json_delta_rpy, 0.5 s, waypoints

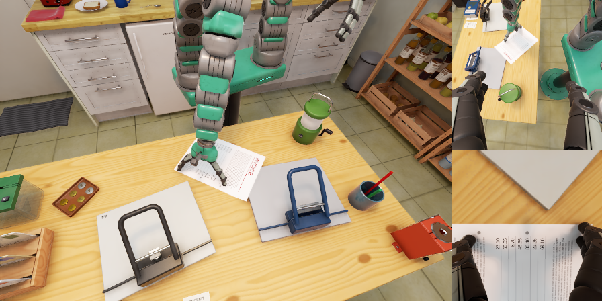R 519 -395 808, 19 -26 -95, -77 -64 2, 126, tips 0 -90 136, 12 86 139, -12 88 138. L 440 79 1211, -2 -58 -81, -98 17 -9, 126, tips 0 75 145, 12 -74 147, -12 -74 147. Camera 884 -510 1487, -51 30 -81, 47 88 3

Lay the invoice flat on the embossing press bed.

{"right": {"position": {"x": -20.0, "y": -26.1, "z": -2.1}, "rotation": {"roll": 0.0, "pitch": 0.0, "yaw": -0.5}, "thumb": {"thumb_x": 0.0, "thumb_y": 1.0, "thumb_z": 1.1}, "index": {"index_x": 0.0, "index_y": -2.4, "index_z": 2.2}, "middle": {"middle_x": 0.0, "middle_y": -1.3, "middle_z": 1.2}}, "left": {"position": {"x": 0.0, "y": -0.1, "z": 0.0}}}
